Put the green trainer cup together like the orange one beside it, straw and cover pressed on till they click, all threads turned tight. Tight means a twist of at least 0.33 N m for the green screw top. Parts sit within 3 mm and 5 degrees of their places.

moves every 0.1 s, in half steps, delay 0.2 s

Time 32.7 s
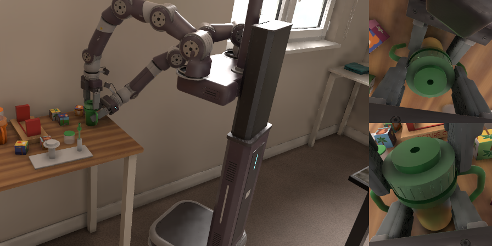C527 R413693617428541444438500579048e504621654 L416680621501600500566499425058e451563606

L501498503502610501500
L501498503500610500500
L501498503500610500500
L501498503502612501500
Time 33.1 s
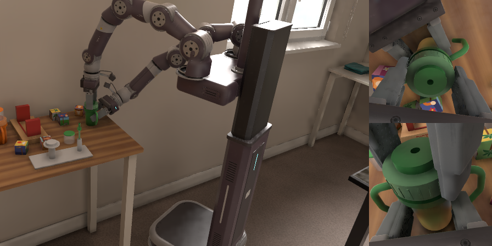C527 R413693618428541444438500579048e504621654 L416680621500600500489500401058e451564606

L501498503502610501500
L501498503500610500500
R504496497 L502498505500610500500
L502498505500612500500
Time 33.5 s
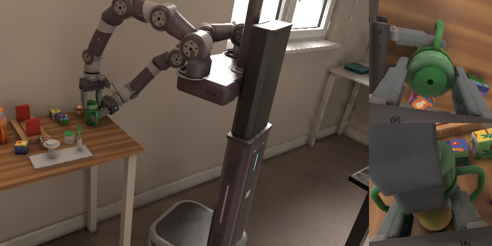C527 R413693618428541444438500579048e504621654 L416680621500600500420500441058e451564606

L503498504500610500500
L503498504501610498500
L503498504501610498500
L504498502500610500500
